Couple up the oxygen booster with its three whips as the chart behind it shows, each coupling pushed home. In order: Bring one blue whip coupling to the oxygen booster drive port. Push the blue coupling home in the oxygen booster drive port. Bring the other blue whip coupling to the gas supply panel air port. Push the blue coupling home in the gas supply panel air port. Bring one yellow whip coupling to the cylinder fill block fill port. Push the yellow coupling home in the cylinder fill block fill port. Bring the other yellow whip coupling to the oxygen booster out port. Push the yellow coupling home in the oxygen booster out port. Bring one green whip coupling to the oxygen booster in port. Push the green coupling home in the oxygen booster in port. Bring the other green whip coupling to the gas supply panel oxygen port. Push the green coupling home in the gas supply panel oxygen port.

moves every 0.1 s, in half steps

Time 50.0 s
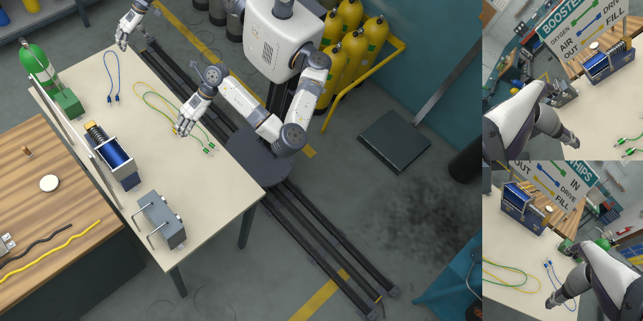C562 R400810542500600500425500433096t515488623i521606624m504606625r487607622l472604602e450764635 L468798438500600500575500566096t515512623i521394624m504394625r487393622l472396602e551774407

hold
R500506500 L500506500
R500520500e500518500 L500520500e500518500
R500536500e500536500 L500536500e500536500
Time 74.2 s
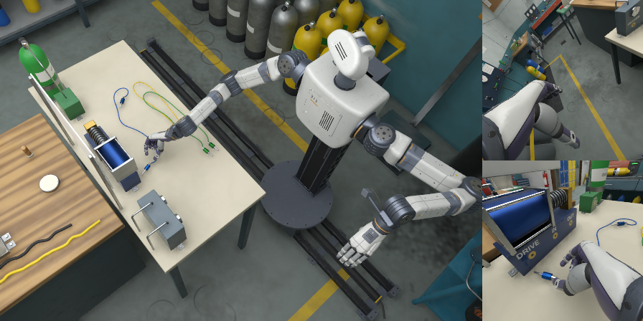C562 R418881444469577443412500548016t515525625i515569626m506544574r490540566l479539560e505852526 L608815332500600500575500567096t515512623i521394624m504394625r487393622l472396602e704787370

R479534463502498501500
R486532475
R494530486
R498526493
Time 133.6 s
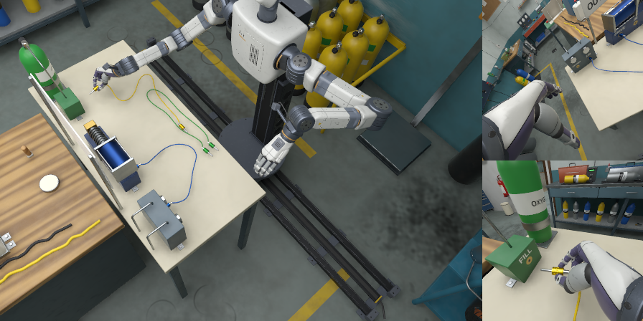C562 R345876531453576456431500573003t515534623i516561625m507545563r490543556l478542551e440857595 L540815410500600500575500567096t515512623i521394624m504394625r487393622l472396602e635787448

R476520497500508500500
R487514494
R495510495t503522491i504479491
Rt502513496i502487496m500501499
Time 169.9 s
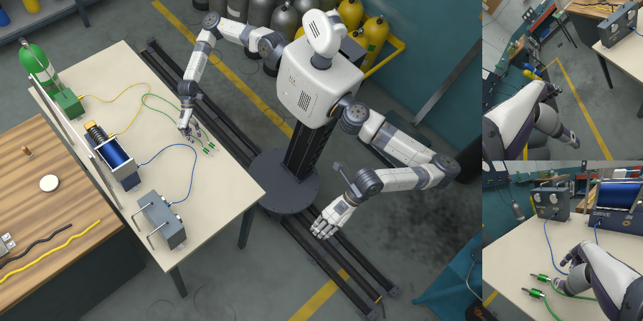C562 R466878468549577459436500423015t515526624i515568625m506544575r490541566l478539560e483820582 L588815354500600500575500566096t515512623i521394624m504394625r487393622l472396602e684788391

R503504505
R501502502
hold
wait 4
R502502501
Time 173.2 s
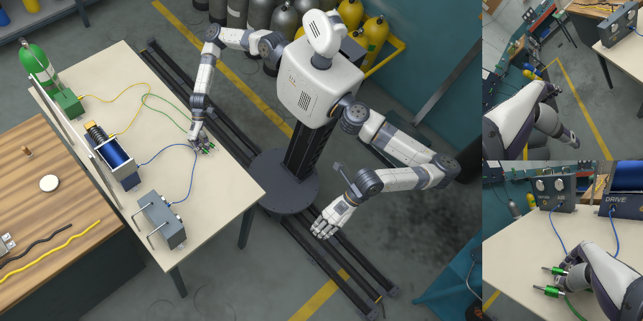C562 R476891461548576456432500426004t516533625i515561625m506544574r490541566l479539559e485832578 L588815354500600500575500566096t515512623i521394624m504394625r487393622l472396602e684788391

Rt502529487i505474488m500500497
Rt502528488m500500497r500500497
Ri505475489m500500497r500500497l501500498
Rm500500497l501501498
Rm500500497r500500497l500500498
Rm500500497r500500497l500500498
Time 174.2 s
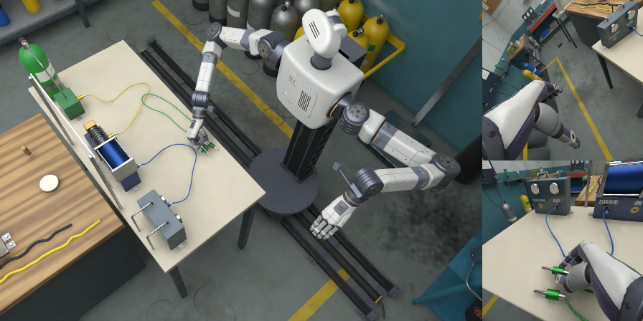C562 R475886461544576453426500432003t516534624i515561625m507544565r491541557l479541552e487832579 L588815354500600500575500566096t515512623i521394624m504394625r487393622l472396602e684788391

R474456503500526500500m500501498r499501498l500501499
R462454504500530500500m500501498l500501499
R449454504500534500500r499501499
R443458505500536500500t501515495i502485495r500502499
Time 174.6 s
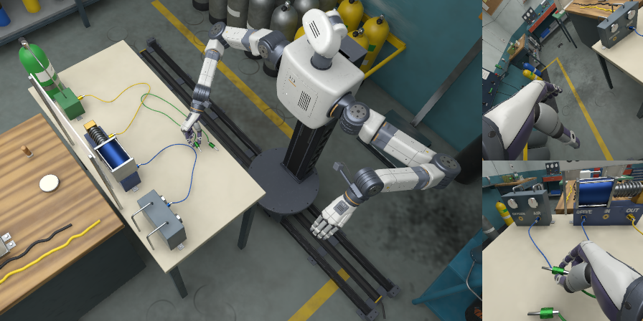C562 R465876461531576444412500452004t516534624i516562625m507545562r490542556l478542551e490833581 L588815354500600500575500566096t515512623i521394624m504394625r487393622l472396602e684788391

R443468503500538500500t501513496i502486496
R443478503500538500500t501512496i502488496
R445488503502536501500t501515495i502485495
R443494503502538501500t501518494i503482494
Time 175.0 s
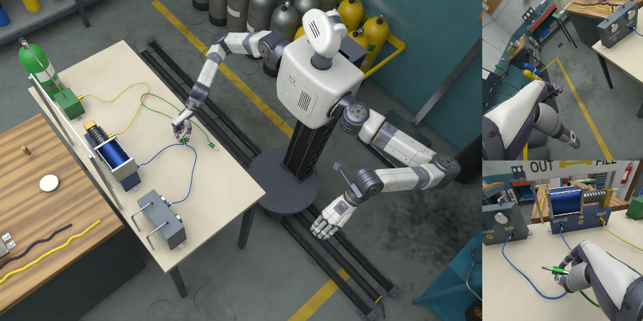C562 R452872462515577438402501478004t516534624i515561625m507545562r490543555l478542551e493841578 L588815354500600500575500566096t515512623i521394624m504394625r487393622l472396602e684788391

R446500501500538500500t502521492i504480492e512542466
R446504501499538502500t502523491i504477491
R446504501501538502500t502521492i503479492
R448504502502536501500t502523491i503478491
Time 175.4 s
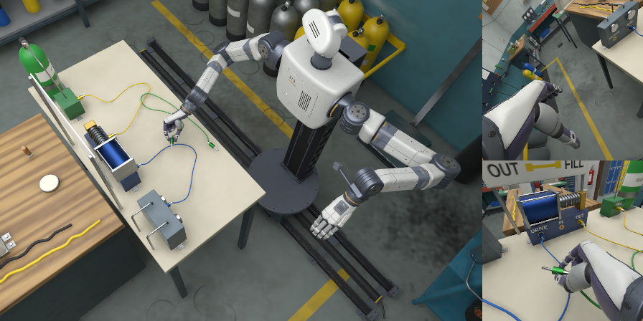C562 R439872462496577436400500507004t516534624i515561625m507545562r490543555l478542551e496850570 L588815354500600500575500566096t515512623i521394624m504394625r487393622l472396602e684788391

R446504501500536500500t503526489i505475489
R446504501500538500500t503527489i505474489
R446504501500538500500t503524490i505477490
R446504500502538501500t503527489i505474489
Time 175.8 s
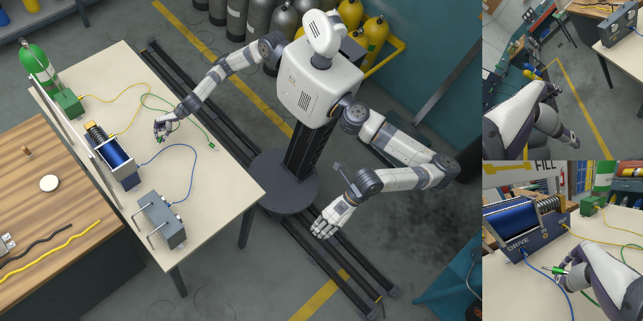C562 R426873463478577439406501534003t516534624i515561625m507545562r490543555l478542551e497857558 L588815354500600500575500566096t515512623i521394624m504394625r487393622l472396602e684788391

R448504500502538501500e490516439
R448504500500536500500
R446504501499536502500t503524490i505476490
R446506500502538501500t502521492i504479492
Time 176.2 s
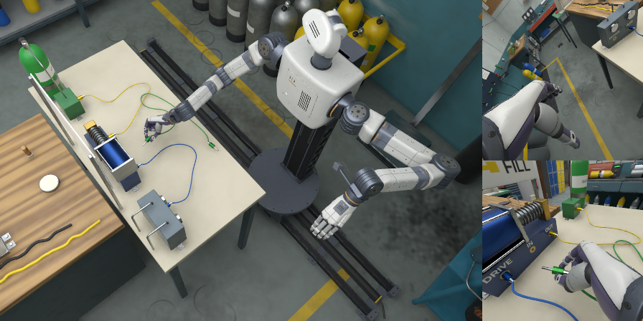C562 R414874463462577448419501559003t516535624i515561625m507545562r490543555l478542551e495860545 L588815354500600500575500566096t515512623i521394624m504394625r487393622l472396602e684788391

R449508496502534501500t503524490i505476490
R454512493502528501500t503526489i505474488
R461518491500522500500t503523491i505477490
R469522491500514500500t503525489i505475489
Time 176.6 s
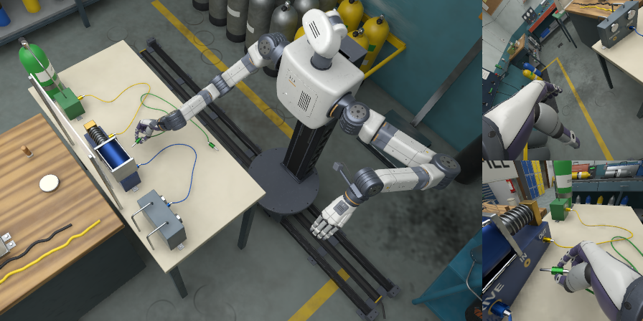C562 R404877462453577456432501574002t515535624i526559625m507545562r490543555l478542551e492860531 L588815354500600500575500566096t515512623i521394624m504394625r487393622l472396602e684788391

R479520492t503523491i500477490
R490514493t507514495i491486494
R495508496t510512497i498488496
Rt509512496i500489496
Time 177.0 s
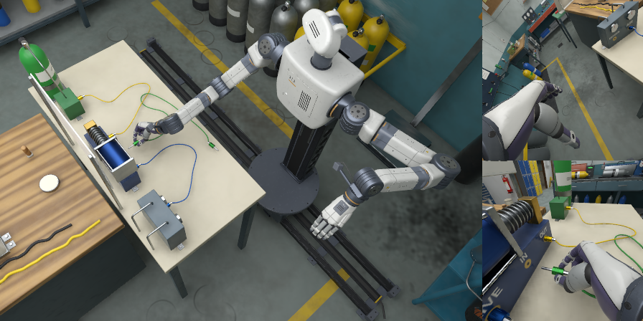C562 R402880461452577457433500575005t517533624i516560625m507545562r490543555l478542551e492860528 L588815354500600500575500566096t515512623i521394624m504394625r487393622l472396602e684788391

Rt505514496i501490497
Rt501514496
hold
Rt499512496i502488496
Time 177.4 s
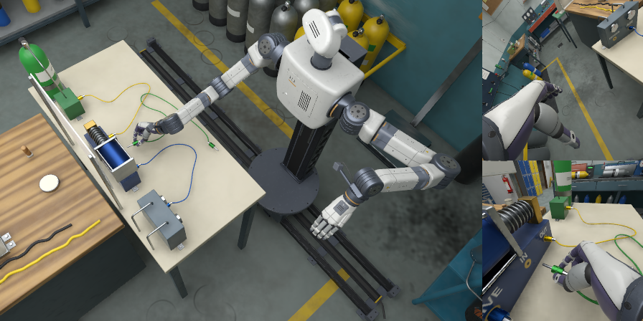C562 R402880461452577457433500575004t519534624i515561625m507545562r490543555l478542551e492860528 L588815354500600500575500566096t515512623i521394624m504394625r487393622l472396602e684788391

R499500498
R491500487
R482500474e486488475
R480502474e485486473
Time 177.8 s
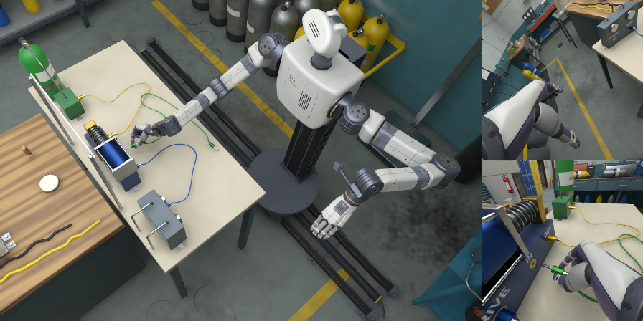C562 R399880457452577457433500575004t519534624i515561625m507545562r490543555l478542551e490858525 L588815354500600500575500566096t515512623i521394624m504394625r487393622l472396602e684788391

R484502481t499513496e489490478
R493500490
hold
hold
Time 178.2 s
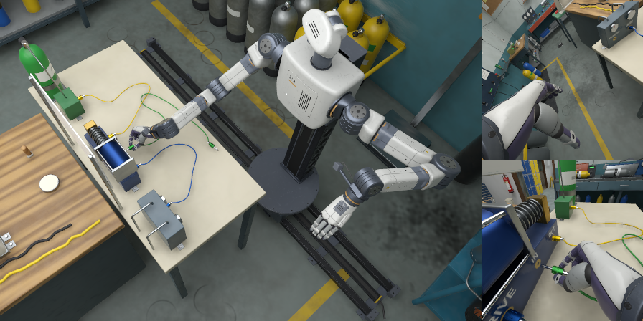C562 R398881456452577457433500575004t517534624i515561625m507545562r490543555l478542551e489857522 L588815354500600500575500566096t515512623i521394624m504394625r487393622l472396602e684788391

R498500499
R498500499
hold
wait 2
R499500502t499512496
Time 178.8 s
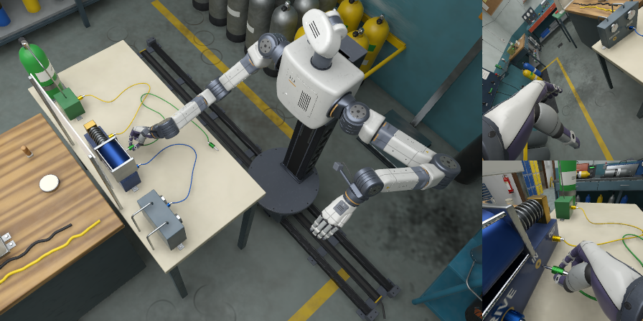C562 R397881455452577457433500575004t517534624i515561625m507545562r490543555l478542551e489857522 L588815354500600500575500566096t515512623i521394624m504394625r487393622l472396602e684788391

R497500503
hold
hold
hold
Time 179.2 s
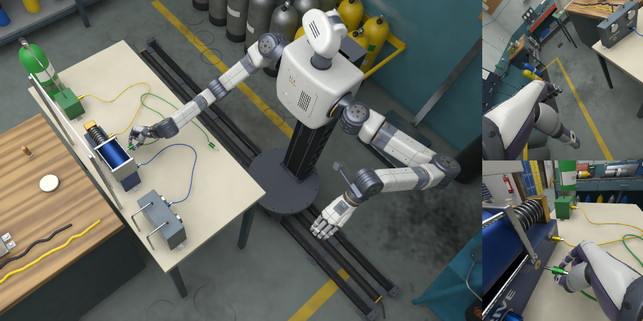C562 R397881456453577457433500575004t516534624i515561625m507545562r490543555l478542551e489857522 L588815354500600500575500566096t515512623i521394624m504394625r487393622l472396602e684788391

hold
hold
R494498498
R490498497
R489500495
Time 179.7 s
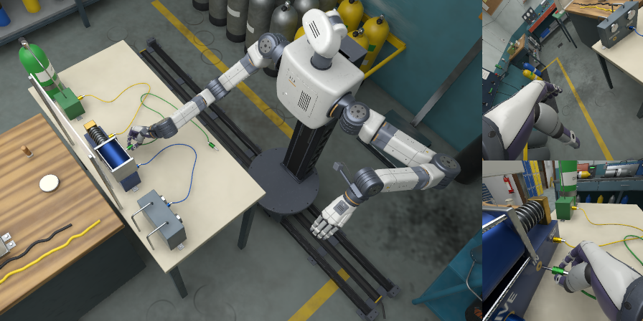C562 R396880455452577457433500575004t516534624i515561625m507545562r490543555l478542551e488856521 L588815354500600500575500566096t515512623i521394624m504394625r487393622l472396602e684788391

R490500493500502500500
R490498491
R492498492
R494500492
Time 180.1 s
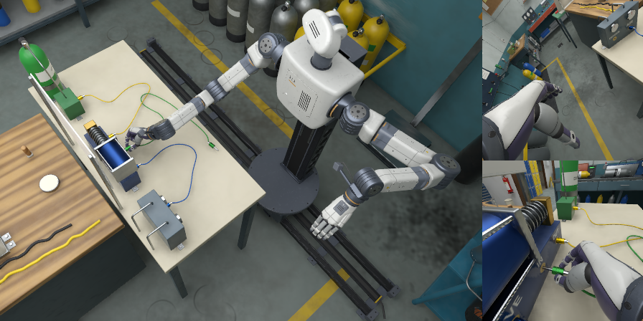C562 R394880454452577458434500575004t515534624i515561625m507545562r490543555l478542551e487855518 L588815354500600500575500566096t515512623i521394624m504394625r487393622l472396602e684788391

R496500493
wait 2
R500498500
hold
Rt502515495i503486495
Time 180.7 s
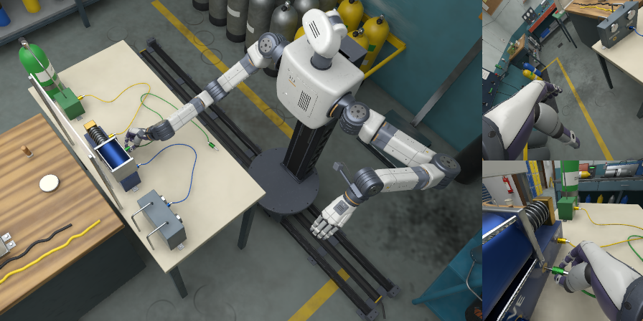C562 R393880453452577458434500575004t515534624i515561625m507545562r490543555l478542551e487855517 L588815354500600500575500566096t515512623i521394624m504394625r487393622l472396602e684788391

Rt502519493i503482493
hold
R497500495i503481493
R494500492t502519493
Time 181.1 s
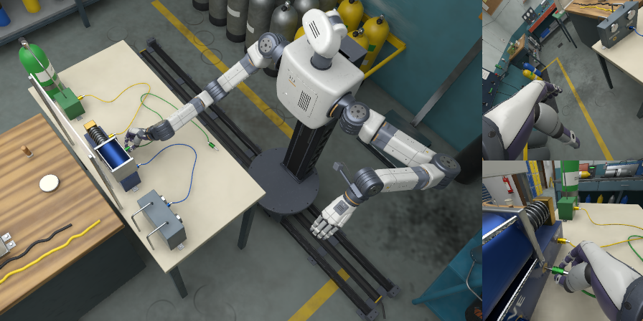C562 R393880453452577458434500575004t516534624i516561625m507545562r490543555l478542551e487854517 L588815354500600500575500566096t515512623i521394624m504394625r487393622l472396602e684788391

R491500489
R490500485t503523491i503477491
R490500483t504527489i504473488
R490502485t506531486i506470485
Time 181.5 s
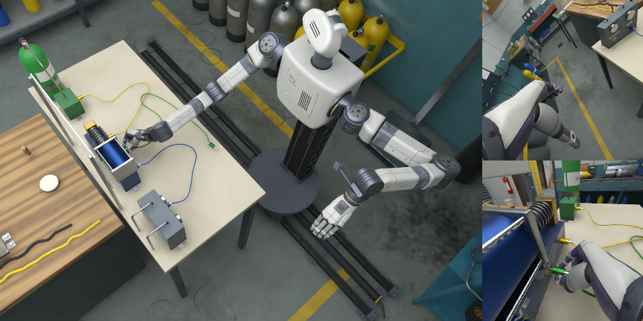C562 R391880451452577458434500575003t514535624i515561625m507545562r490543555l478542551e486853514 L588815354500600500575500566096t515512623i521394624m504394625r487393622l472396602e684788391

Rt506534483i507466482
R496500491t508537480i508463479
Rt508539479i508461477
hold
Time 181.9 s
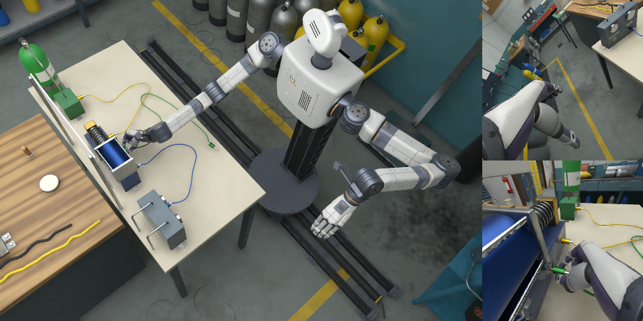C562 R391880451452577458434500575002t514536624i515561625m507545562r490543555l478542551e486853513 L588815354500600500575500566096t515512623i521394624m504394625r487393622l472396602e684788391

Rt508538479
hold
Rt506530486i506469485
R497500495t502511497i502489497
R498498499t500499500i500501500
R498500499t500497500i500503500
Rt500496500i500504500
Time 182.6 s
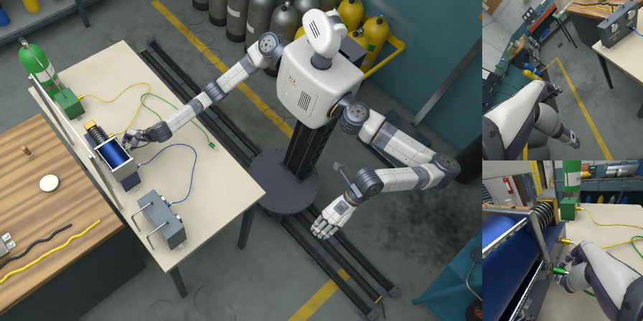C562 R391880450452577458434500575006t513533624i515564625m507545562r490543555l478542551e486853514 L588815354500600500575500566096t515512623i521394624m504394625r487393622l472396602e684788391

hold
Rt501497500m500500501
Rt501497500i500499500m500499505r500499502l500499501
R501500502i500499500m500499506r500498506l501498505
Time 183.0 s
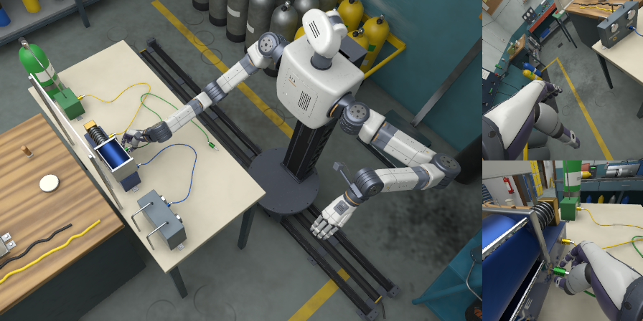C562 R391880450452577458434500575011t514529624i515566626m507544565r490543556l478541551e486853514 L588815354500600500575500566096t515512623i521394624m504394625r487393622l472396602e684788391

R506502508m500500506r500498505l500498504
R513502514m500500503r500498507
R516502517499500502500m500500502l501498503
R514500516m499500502r500499505l501499503
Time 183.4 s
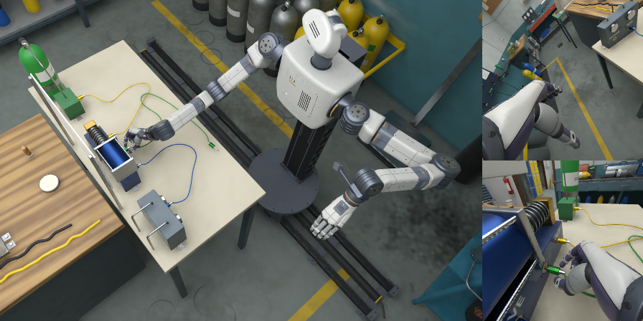C562 R393880453451576458434500575011t514529624i515566626m507544569r490540564l479538556e487855517 L588815354500600500575500566096t515512623i521394624m504394625r487393622l472396602e684788391

R507500510r500500502
Rm500500502
R500502500m500500502l500500501
Rt501504501i500495500m500500503l500501502
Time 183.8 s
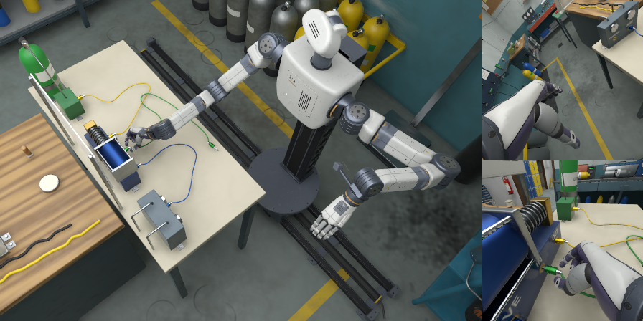C562 R394880454451576458434500575011t514529624i516566626m506544572r490540566l479538558e488856519 L588815354500600500575500566096t515512623i521394624m504394625r487393622l472396602e684788391

hold
Ri500495500m500500502
Rt500505500i500494500
Rt500506500i501494500
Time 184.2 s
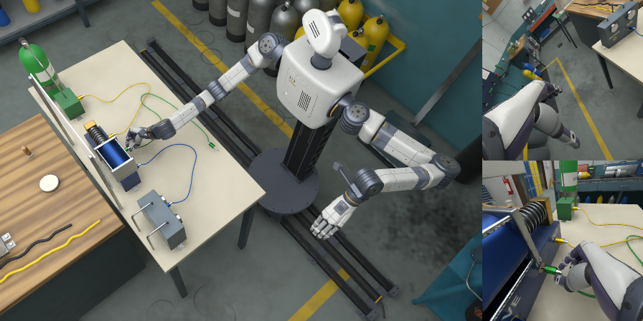C562 R394880454451576458434500575002t515534625i516559626m506544574r490540566l479539560e488856519 L588815354500600500575500566096t515512623i521394624m504394625r487393622l472396602e684788391

Rt500506500i501494500
Rt500506500i501495500
Rt501510497i502490497m500500499l500500499
Rt502520493i503480493m500500497r500500497l500500497
Rt503527489i505473488l501500497
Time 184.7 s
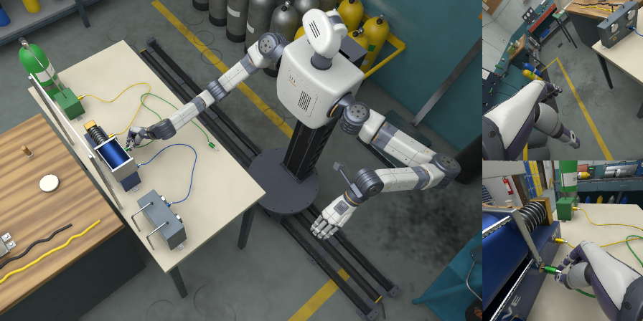C562 R394880454451576458434500575000t515536625i516556626m506544573r490540565l478539559e488856519 L588815354500600500575500566096t515512623i521394624m504394625r487393622l472396602e684788391

R499500498i504474489m500500497r500500497
R496500493m500500497r500500497l501501498
R491500487m500500497l501500498
R484500481m500500497r500500497l500500498
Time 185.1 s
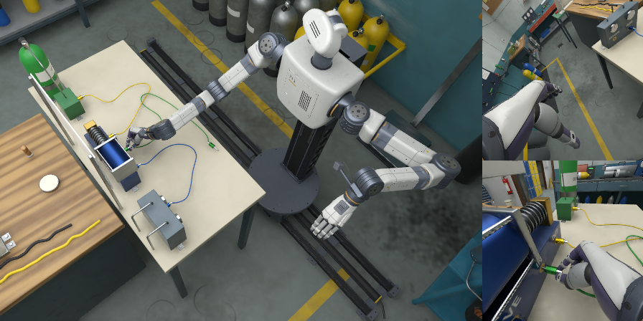C562 R394880454451577458434500575000t514537625i517556627m506544570r490540562l479540556e488855518 L588815354500600500575500566096t515512623i521394624m504394625r487393622l472396602e684788391

R480500476m500500497r500500497l500500498
R477500471e486480477
R473502470498498501500m500500497r500501498l500501498
R476504475
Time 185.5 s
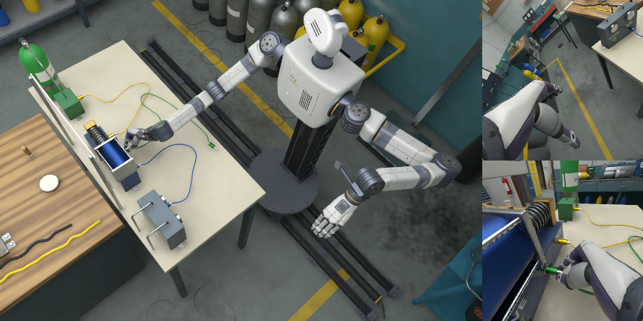C562 R391880452451577459435500576000t512537625i516556627m506544566r491540558l479540553e486853514 L588814355500600500575500566096t515512623i521394624m504394625r487393622l472396602e684787391

Rt505525490m500500497r499501498l500501498
R493502490
R497502497
R498502499m500501499r500502499l500501499
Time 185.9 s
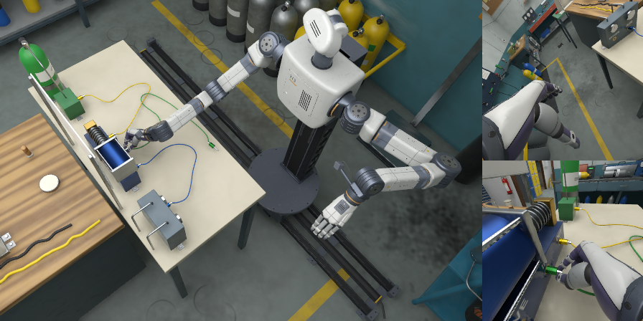C562 R391880452451577458435500576000t513537625i516556627m506544563r490541557l478541552e486853515 L588815354500600500575500566096t515512623i521394624m504394625r487393622l472396602e684787391

R500502500
hold
hold
hold
Rt502518493i502482492m500499503r500499502l500499501
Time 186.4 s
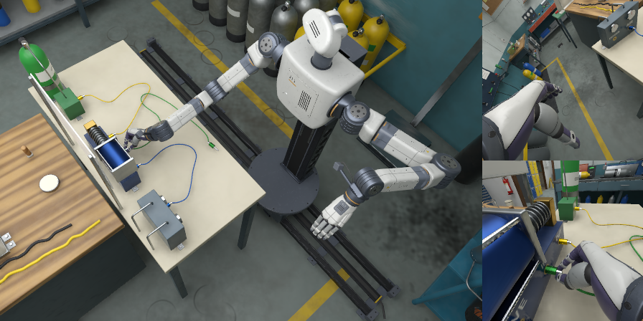C562 R392880452451576458434500575000t514537625i517555627m506545563r490543556l478542551e486854516 L588815354500600500575500566096t515512623i521394624m504394625r487393622l472396602e684787391

Rt502505497i500496497m500498507r500499504l501499503
Rt501495499i499506499m500499507r500498508l501497506
Rt501494499i499508499r500499505l501498507
Rt501494500i499508500m500500502
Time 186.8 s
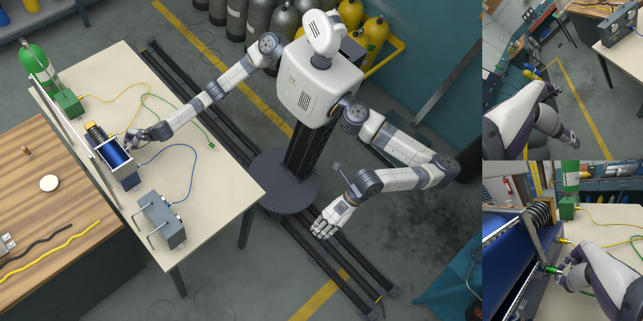C562 R391880452451576458434500575003t515533624i516559625m506544570r490541563l479539557e486854516 L588815354500600500575500566096t515512623i521394624m504394625r487393622l472396602e684787391

Rt501497500i500505500m500500502r500500502
Ri500501500m500500502r500500502l500500501
Rt500495500i500505500m500500502r500500502l500500501
R501496502m500500502r500500502
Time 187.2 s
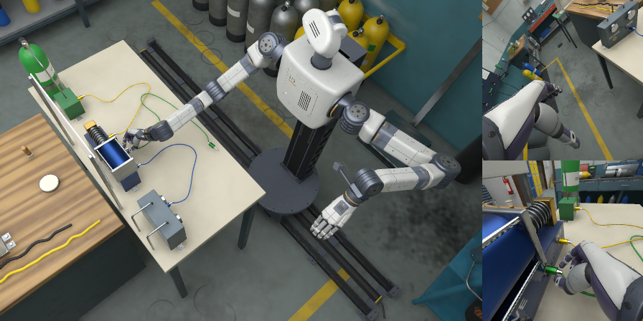C562 R391880452451576457434500575009t515530624i515564625m507544572r490541565l479539559e486854516 L588815354500600500575500566096t515512623i521394624m504394625r487393622l472396602e684787391

R503492503m500500502
R507482506500496500500
R510470509500492500500
R511462513500486500500
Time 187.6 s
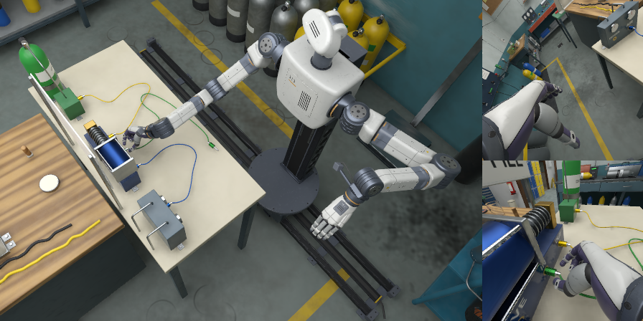C562 R393876453453576456432500573016t515525624i515569625m507544574r490541566l479539560e486854519 L588815354500600500575500566096t515512623i521394624m504394625r487393622l472396602e684787391

R511460513500482500500
R509468511500484500500
R507478506500488500500
hold
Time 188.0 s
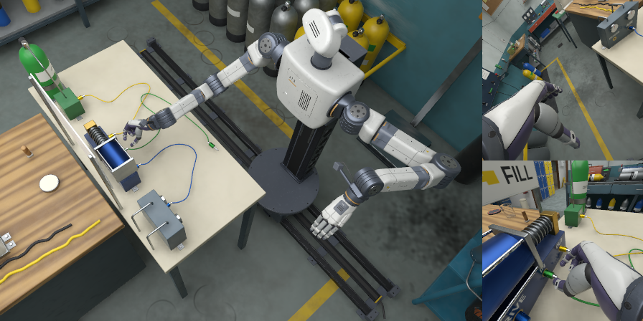C562 R395869456458576451424500565016t515525624i515569625m507544574r490541566l479539560e486854526 L588815354500600500575500566096t515512623i521394624m504394625r487393622l472396602e684787391

R500498500
hold
hold
R508500502500496500500
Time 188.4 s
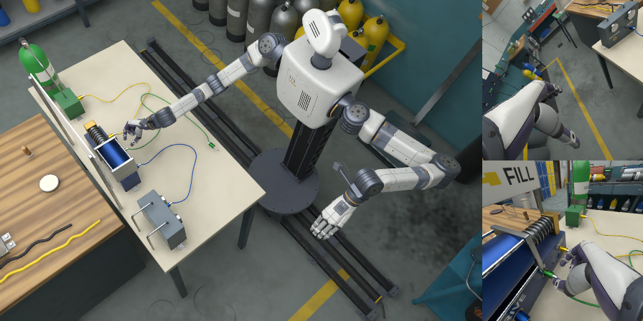C562 R395869455458576451423500564016t515525624i515569625m507544574r490541566l479539560e486854526 L588815354500600500575500566096t515512623i521394624m504394625r487393622l472396602e684787391

R517500505500490500500
R528500512500484500500e506506545
R541502516500476500500e510506563
R553502517500468500500e515506575
